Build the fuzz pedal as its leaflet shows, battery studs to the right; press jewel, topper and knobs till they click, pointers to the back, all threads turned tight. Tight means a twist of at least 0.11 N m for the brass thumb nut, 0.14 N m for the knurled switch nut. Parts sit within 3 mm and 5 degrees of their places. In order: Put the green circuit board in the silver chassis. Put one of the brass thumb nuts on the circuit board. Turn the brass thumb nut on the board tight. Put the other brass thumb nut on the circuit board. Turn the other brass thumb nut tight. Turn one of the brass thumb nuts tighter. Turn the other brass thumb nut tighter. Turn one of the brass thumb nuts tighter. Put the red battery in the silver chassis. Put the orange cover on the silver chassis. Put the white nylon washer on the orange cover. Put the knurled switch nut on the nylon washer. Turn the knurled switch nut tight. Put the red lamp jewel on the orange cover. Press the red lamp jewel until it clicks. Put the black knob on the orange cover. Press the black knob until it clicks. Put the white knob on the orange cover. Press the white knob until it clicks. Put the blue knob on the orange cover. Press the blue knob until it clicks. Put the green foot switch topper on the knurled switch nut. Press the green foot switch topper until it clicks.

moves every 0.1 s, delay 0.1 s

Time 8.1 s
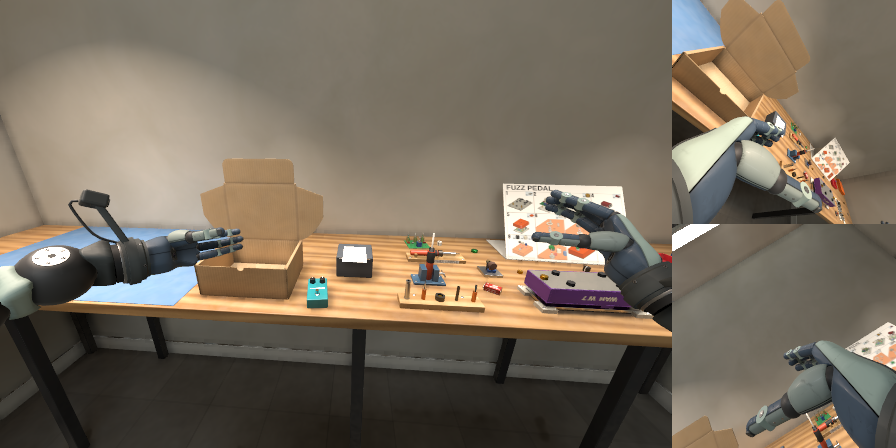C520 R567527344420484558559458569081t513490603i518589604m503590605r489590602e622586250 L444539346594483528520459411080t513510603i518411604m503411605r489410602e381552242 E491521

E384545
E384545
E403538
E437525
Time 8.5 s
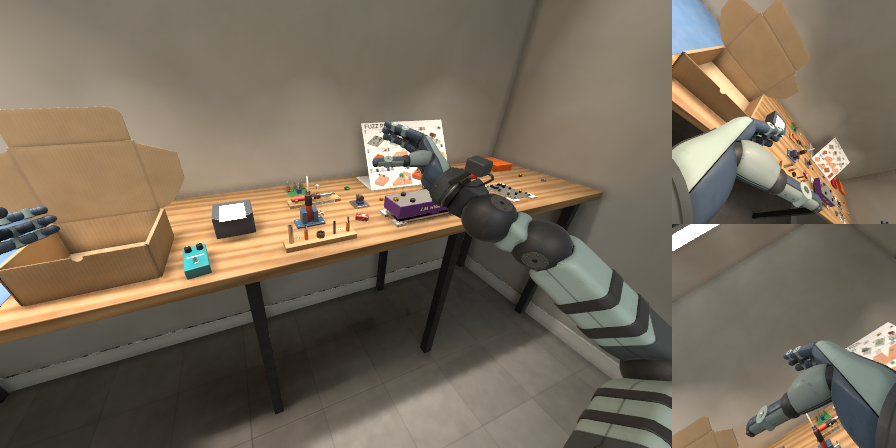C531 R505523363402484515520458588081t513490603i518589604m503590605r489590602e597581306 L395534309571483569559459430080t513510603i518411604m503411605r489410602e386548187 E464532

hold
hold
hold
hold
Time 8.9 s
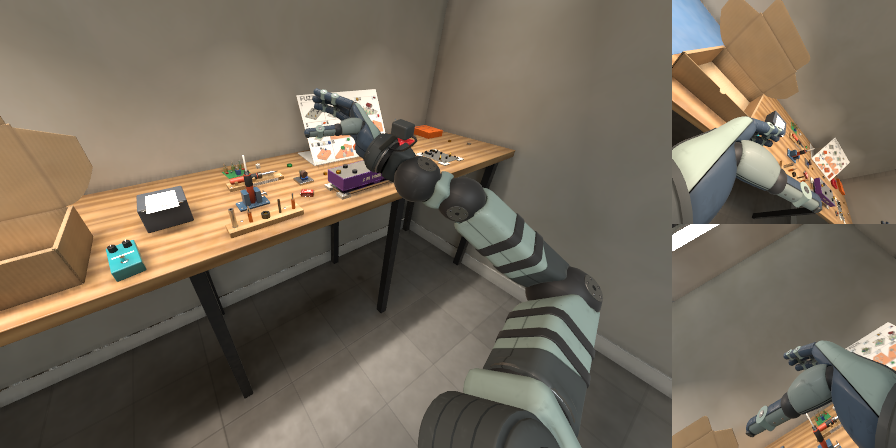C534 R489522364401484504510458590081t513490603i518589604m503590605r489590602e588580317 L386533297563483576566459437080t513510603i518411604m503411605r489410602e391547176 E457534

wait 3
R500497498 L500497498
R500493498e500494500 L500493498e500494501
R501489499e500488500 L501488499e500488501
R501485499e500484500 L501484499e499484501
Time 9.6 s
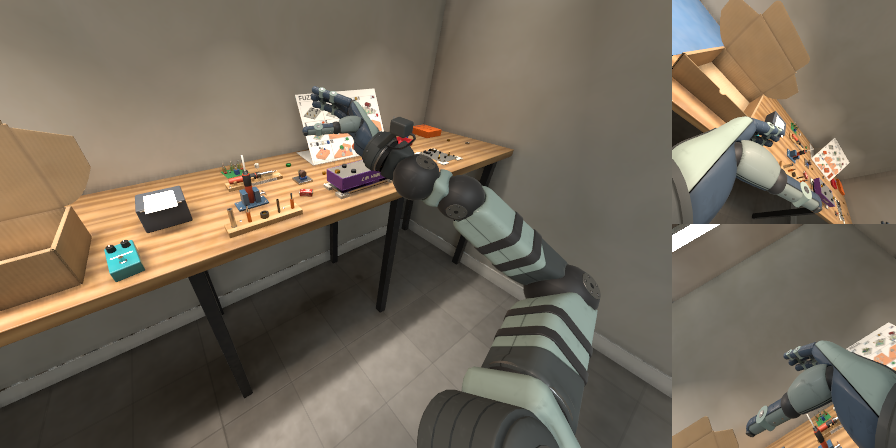C534 R489521363401484504510458590081t513490603i518589604m503590605r489590602e588579317 L386532297563483576566459437080t513510603i518411604m503411605r489410602e392546175 E457534

R501480499e500480500 L501481499e499481501
R500475498e499477501 L500477499e500478501
R500472498e498476503 L500473499e501476502
R500475499e498477502 L501474499e501477501
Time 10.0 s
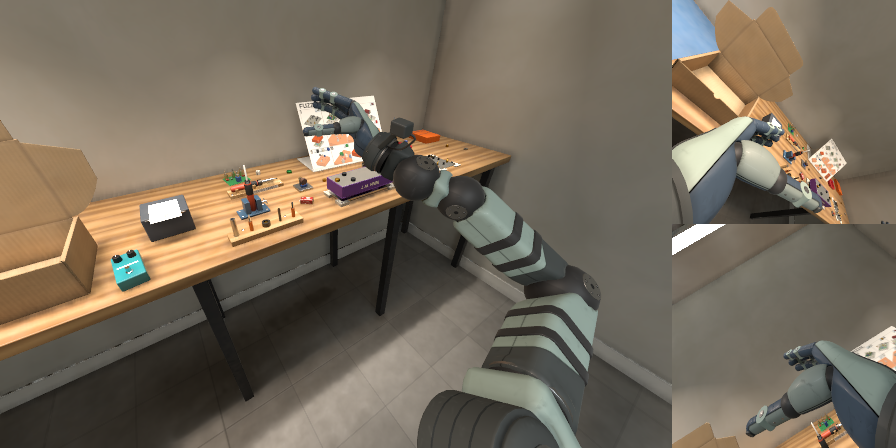C534 R489521363401484504510458590081t513490603i518589604m503590605r489590602e587578318 L386532297563483576566459437080t513510603i518411604m503411605r489410602e392545176 E457534

R501479499e500479500 L501478499e500480501
R501480499e500480500 L501480499e500481501
R500480499e499481501 L500481498e500481501
R500480498e499481501 L500481498e500481500
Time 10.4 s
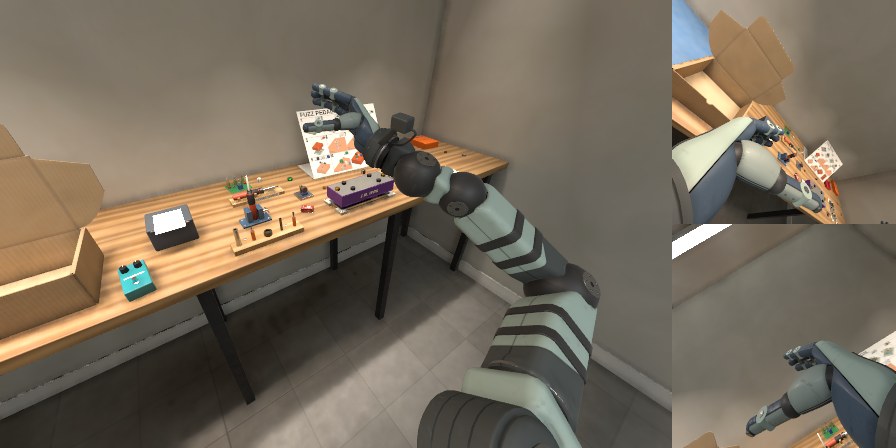C534 R489520364401484504510458590081t513490603i518589604m503590605r489590602e587579318 L386531297563483576566459437080t513510603i518411604m503411605r489410602e392546176 E457534

R501481498e500481500 L500482499e499482501
R501480498e500480500 L501479499e499480501
R500478499e500478500 L501478499e500479501
R500479499e499479501 L501479498e500480501
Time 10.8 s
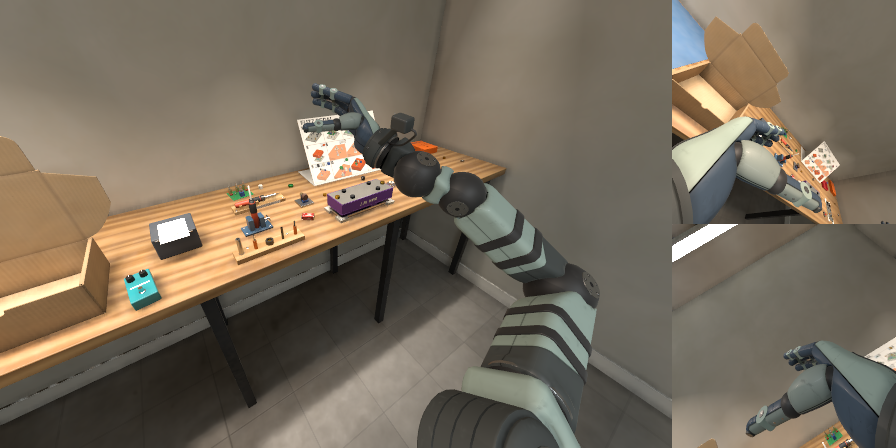C534 R489520363401484504510458590081t513490603i518589604m503590605r489590602e587579317 L386531297563483576566459437080t513510603i518411604m503411605r489410602e392546176 E457534

R500481499e499481501 L500481498e500481501
R501480498e500481500 L500481499e500481501
R501481498e500481500 L501481499e499481501
R500481498e500480500 L501480499e499480501
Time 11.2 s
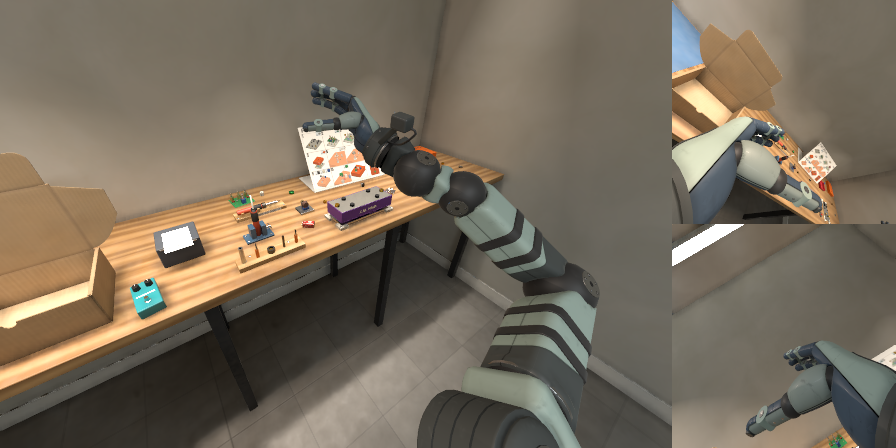C534 R489520364401484504510458590081t513490603i518589604m503590605r489590602e587578318 L386531297563483576566459437080t513510603i518411604m503411605r489410602e392545176 E457534

R500478499e500478500 L500479498e500479501
R501478499e499479501 L500479498e500480501
R501480499e499481501 L501480499e500481501
R501481498e500481500 L501482499e499481501
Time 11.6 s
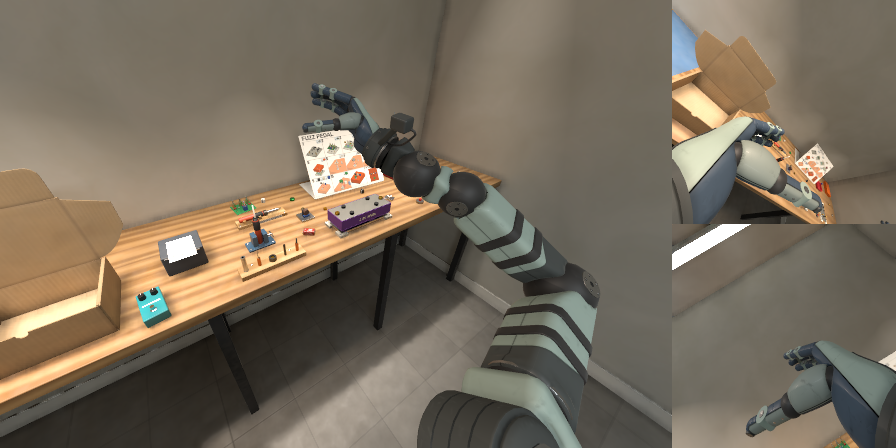C534 R489520363401484504510458590081t513490603i518589604m503590605r489590602e587578318 L386531297563483576566459437080t513510603i518411604m503411605r489410602e392545176 E457534

R500480499e500479500 L501480499e500480501
R500480498e500480500 L500480498e500480501
R500481498e500481500 L500480498e500481501
R501482498e500482500 L500483499e499482501
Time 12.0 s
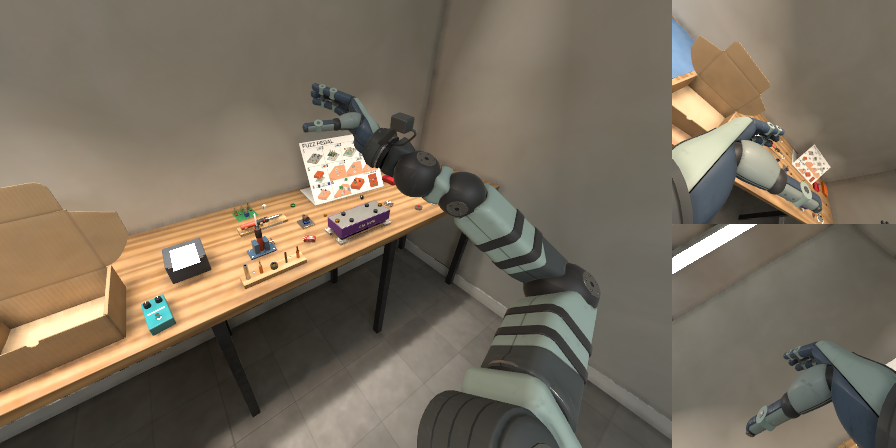C534 R489520363401484504510458590081t513490603i518589604m503590605r489590602e587578317 L386531297563483576566459437080t513510603i518411604m503411605r489410602e392545176 E457534

R500487499e501483499 L501487499e498483500
R501491499e501489499 L501491499e499489500
R501496499 L500496498
hold
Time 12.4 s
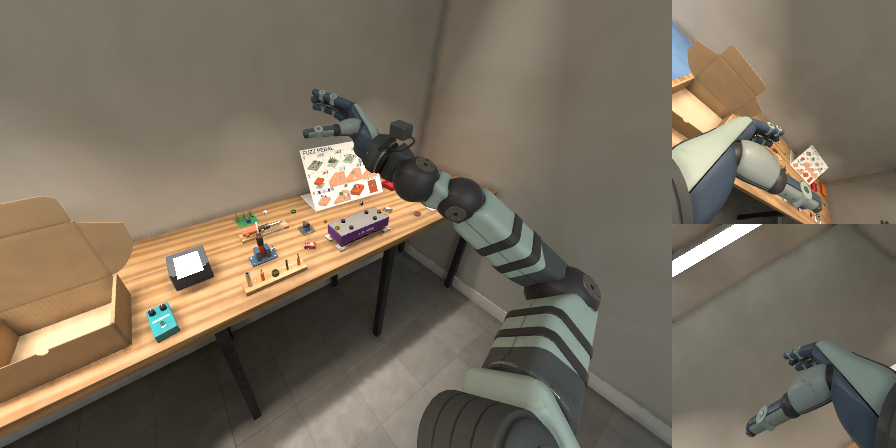C534 R489522364401484504510458590081t513490603i518589604m503590605r489590602e588580317 L386533297563483576566459437080t513510603i518411604m503411605r489410602e391547175 E457534

hold
hold
hold
R500499498
R496501497500499499500
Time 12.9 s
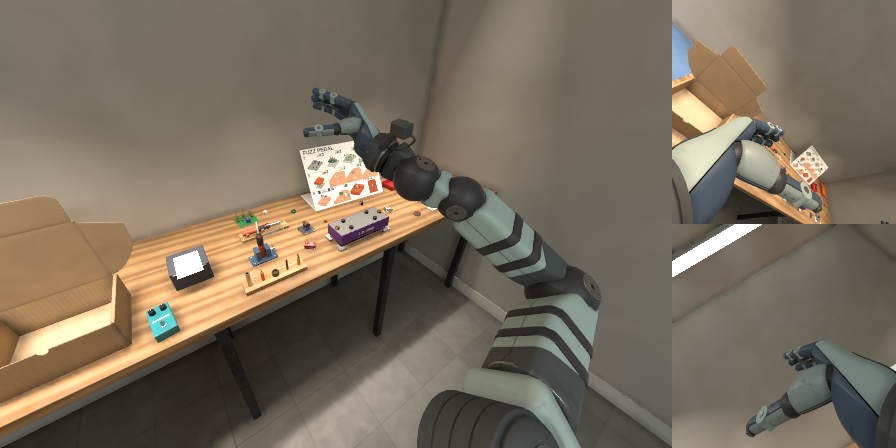C534 R489522363401484504510458590081t513490603i518589604m503590605r489590602e588580317 L386533297563483576566459437080t513510603i518411604m503411605r489410602e392547175 E457534

R489505495501496497500
R481509493501493496500
R474514490501491494500
R468518487502489493500
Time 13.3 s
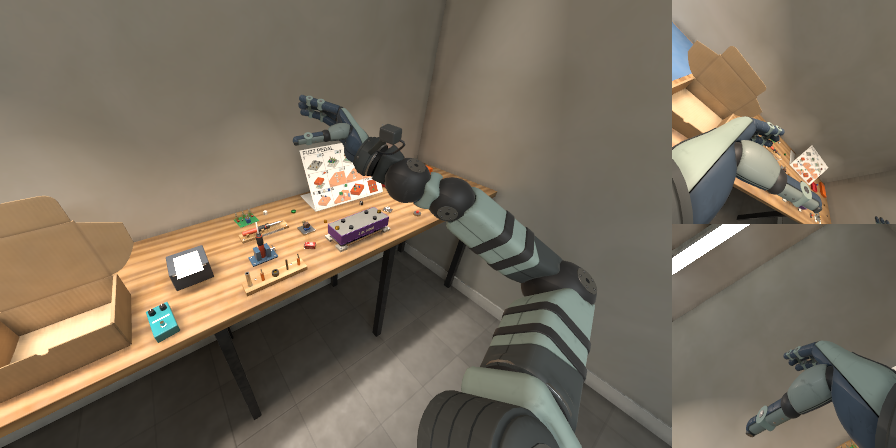C534 R479527360401491492497456590081t513490603i518589604m503590605r489590602e586578319 L386533297563483576566459437080t513510603i518411604m503411605r489410602e392547175 E457534

R464524483502486491500
R462529479503484490500
R461534476504482489500e485485510
R462539473504481488500e484481510
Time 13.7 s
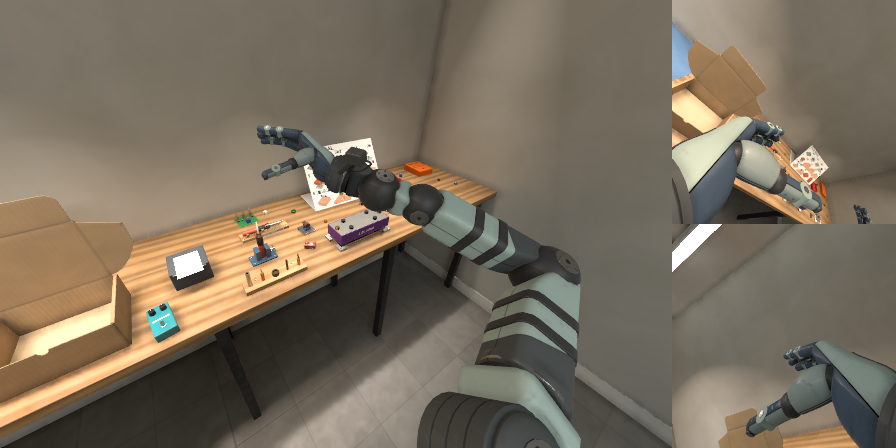C534 R464540352404505471472455585081t513490603i518589604m503590605r489590602e580574323 L386533297563483576566459437080t513510603i518411604m503411605r489410602e392547175 E457534

R466543471505481487500e482480510
R472548470505480486500e482481509
R479551469505480486500e481479508
R487552471505480486500e480479507
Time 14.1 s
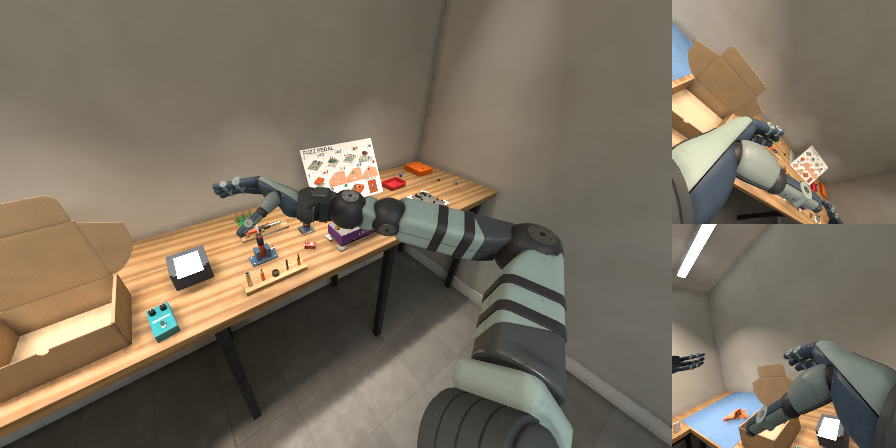C534 R452561338421527445439459568081t513490603i518589604m503590605r489590602e573565327 L386533297563483576566459437080t513510603i518411604m503411605r489410602e392547175 E457534

R496553473505480486500e480478505
R504553476506481486500e481477503
R513549480506481487500e481475501
R520546484506482487500e481476500
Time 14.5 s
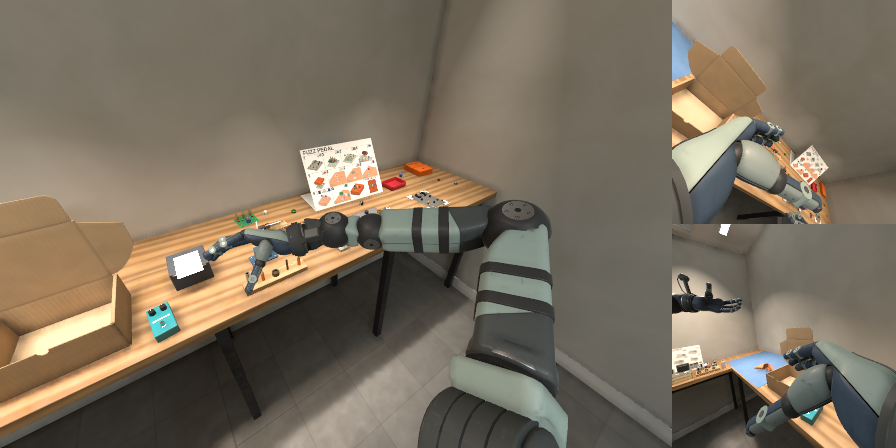C534 R454585327447546429415469543081t513490603i518589604m503590605r489590602e565555328 L386533297563483576566459437080t513510603i518411604m503411605r489410602e392547175 E457534

R527542488506484488500e482478498
R531536492505485489500e483479497
R535532494505486489500e484480496
R536525497504488490500e486482496
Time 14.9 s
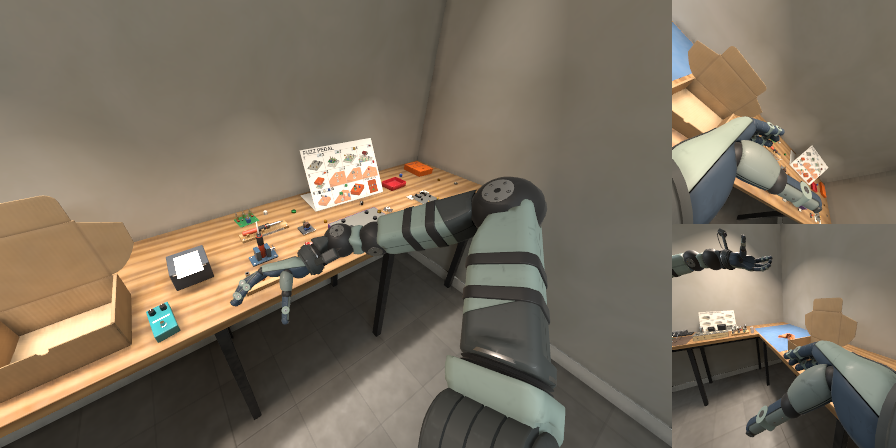C534 R467602323473559424404482520081t513490603i518589604m503590605r489590602e559545327 L386533297563483576566459437080t513510603i518411604m503411605r489410602e392547175 E457534

R537519499504489490500e487484495
R535514500504490491500e488485495
R531510501503492493500e490488496
R527506501502493494500e492490496
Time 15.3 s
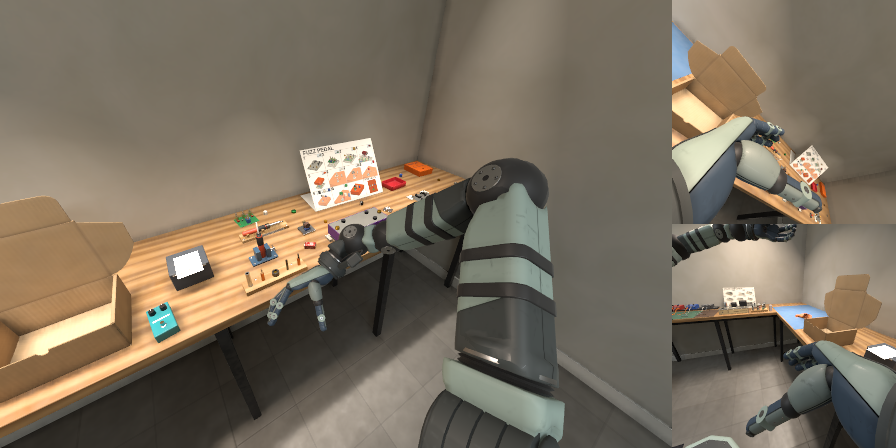C534 R483610324493565424400494505081t513490603i518589604m503590605r489590602e554539324 L386533297563483576566460437080t513510603i518411604m503411605r489410602e392547175 E457534

R522504501502495495500e493493497
R516502501502496497500e495495498
R510501500501498498500e497498499 L501499499
R505500499500499499500e498500500
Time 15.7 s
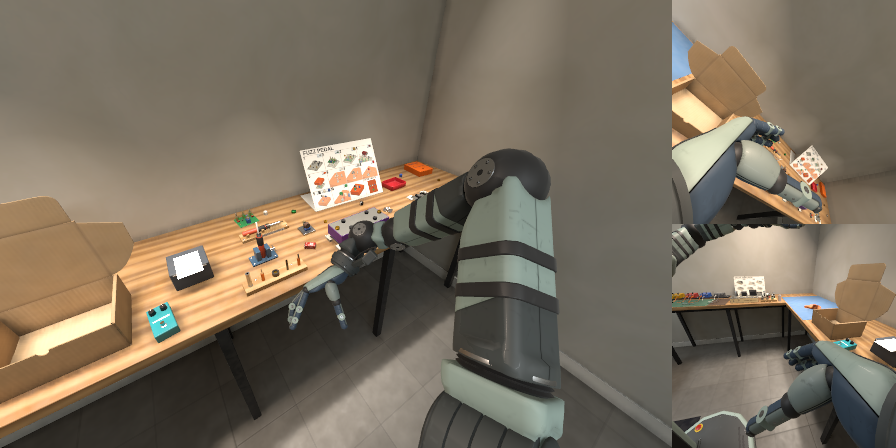C534 R490611325500567426400500499081t513490603i518589604m503590605r489590602e552536323 L386533297563483576566459437080t513510603i518411604m503411605r489410602e392547175 E457534

hold
hold
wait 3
R501499498
hold
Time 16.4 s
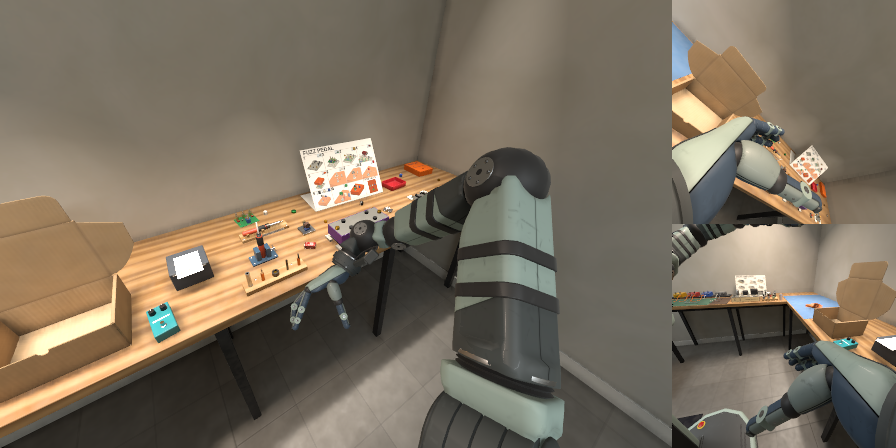C534 R491611324501567426400500499081t513490603i518589604m503590605r489590602e552536323 L386533297563483576566459437080t513510603i518411604m503411605r489410602e392547175 E457534

hold
hold
L501501499500500501500
L503506500499502503500
L505515501497504506500
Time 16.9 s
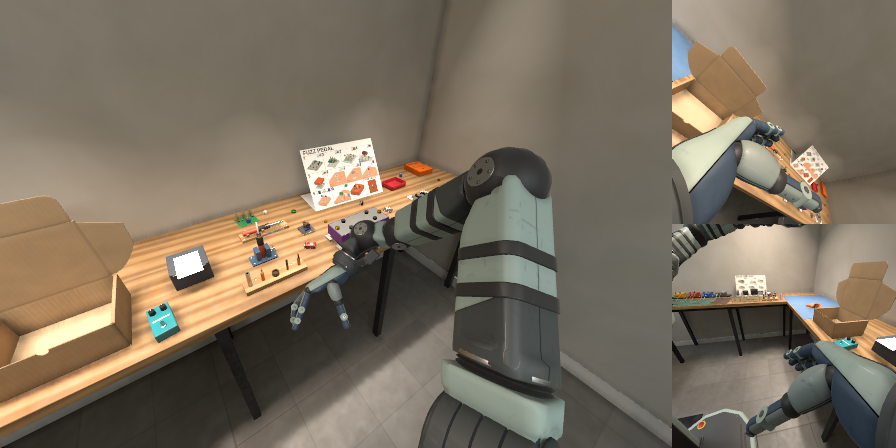C534 R491611324501567426400500499081t513490603i518589604m503590605r489590602e552536323 L387534297564485576566460436080t513510603i518411604m503411605r489410602e392547175 E457534

L508525501496506509500e500497504
L511534500495509513500e501495504
L513542497494512516500e501495505
L513549493494514518500e501495506
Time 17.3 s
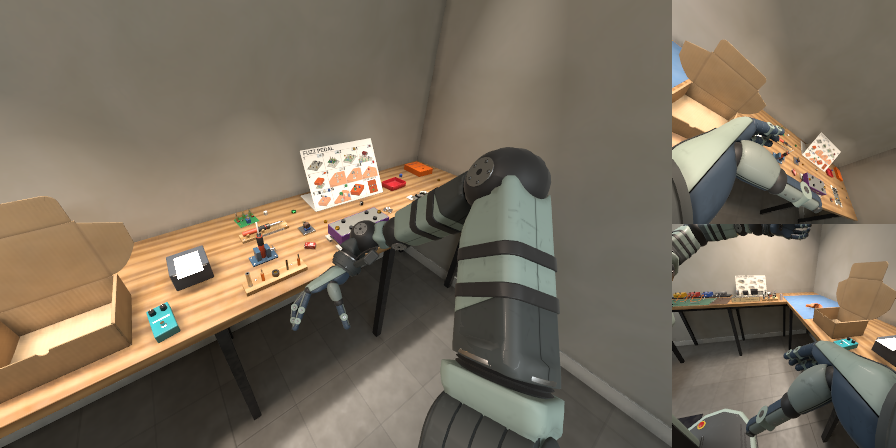C534 R491611324501567426400500499081t513490603i518589604m503590605r489590602e552536323 L391550297574503567564467431080t513510603i518411604m503411605r489410602e392546177 E457534

L513554488494517520500e501495506
L514557481495519520500e502494507
L513557474496521519500e502494506
L512556467497522519500e502494506
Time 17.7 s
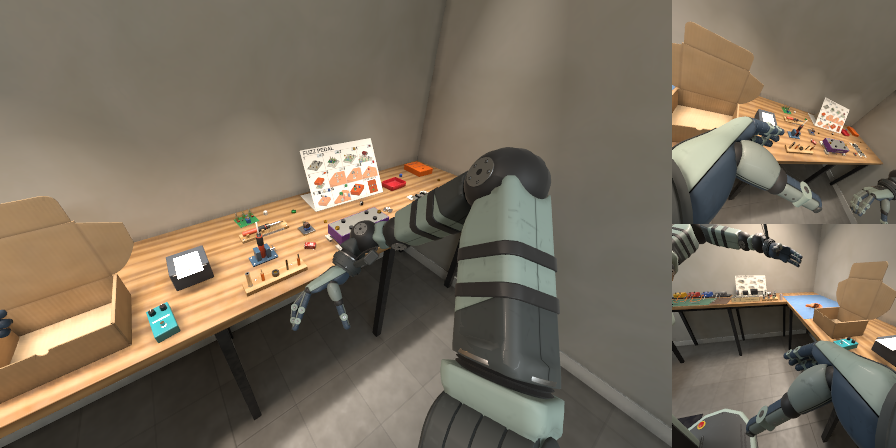C534 R491611324501567426400500499081t513490603i518589604m503590605r489590602e552536323 L397575288584532543551479416080t513510603i518411604m503411605r489410602e393543178 E457534

L511553461499522518500e503493505
L509548456501523517500e503493505
L508541454502522515500e503493505
L507536453503521512500e503494504
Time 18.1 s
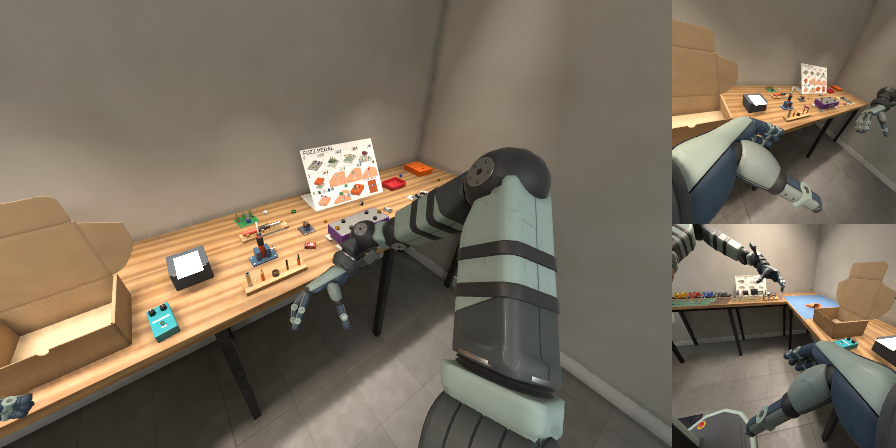C534 R491611324501567426400500499081t513490603i518589604m503590605r489590602e552536323 L400598269583553515525489404080t513510603i518411604m503411605r489410602e395540179 E457534

L506529454503519510500e503495504
L504522458504517509500e503495503
L504516462505515507500e503495502
L504512468504512505500e502496502
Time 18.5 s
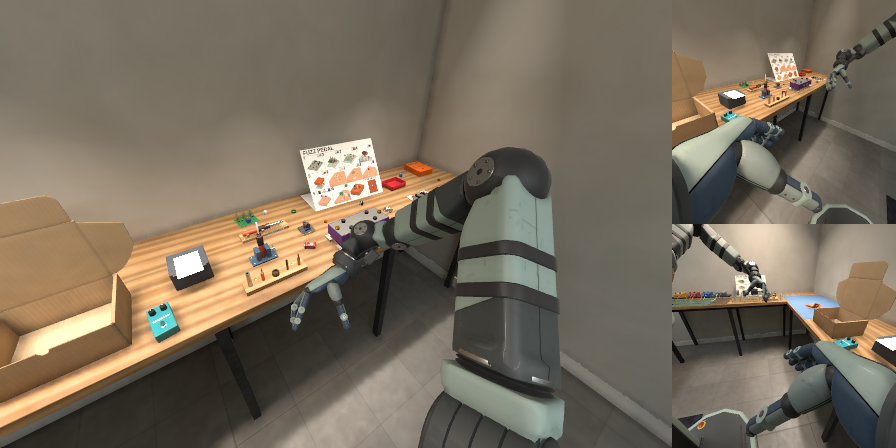C534 R491611324501567426400500499081t513490603i518589604m503590605r489590602e552536323 L401608250577564498500497400080t513510603i518411604m503411605r489410602e396537180 E457534

L503508476503508504500e502497502
L502505484502506503500
R501499499 L502502492501503501500
L501500497
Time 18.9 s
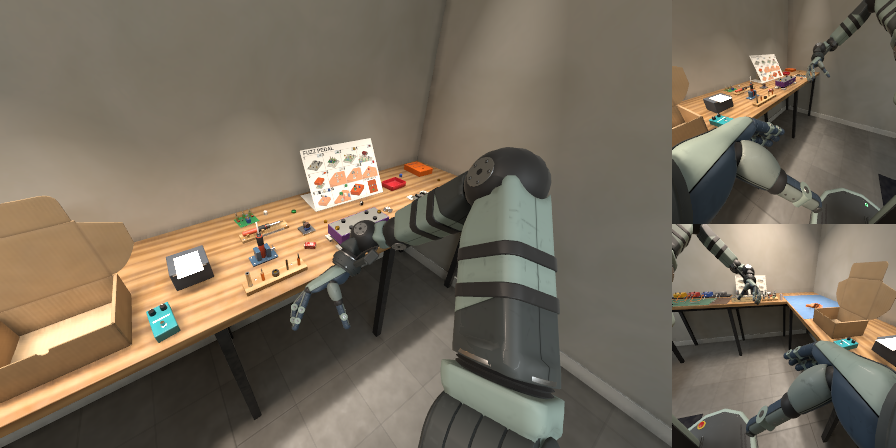C534 R491611324501567426400500499081t513490603i518589604m503590605r489590602e552536323 L402611243574567493491500400080t513510603i518411604m503411605r489410602e397536180 E457534

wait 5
L501499499
hold
hold
hold
E513506
E541516
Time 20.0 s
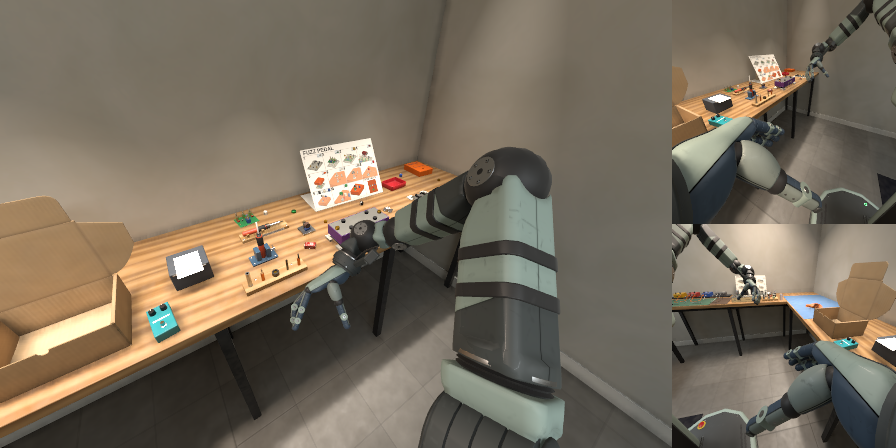C534 R491611324501567426400500499081t513490603i518589604m503590605r489590602e553535322 L402611243574567493491500400080t513510603i518411604m503411605r489410602e397536180 E457534

E575530
E604541
E619548
E617547
